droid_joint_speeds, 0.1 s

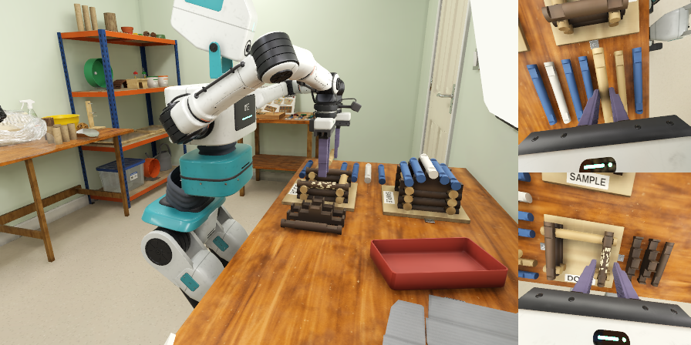R joints 121 15 -109 101 -62 76 -101, 397 -21 107, 0 1 -100, -3 -100 -1, 40. L joints 116 66 -109 116 101 -89 -43, 396 304 80, 0 -1 -100, -100 3 0, 23. Torso joints 216. Base. Camera 489 -1011 404, -28 92 -29, 96 28 -2

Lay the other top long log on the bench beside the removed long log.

[0.00, 0.00, 0.00, 0.00, 0.00, 0.00, 0.01, 0.69, -0.38, 0.03, -0.15, 0.03, -0.36, 0.39, 0.01, 0.87, 0.000, 0.000, 0.000, 0.00]
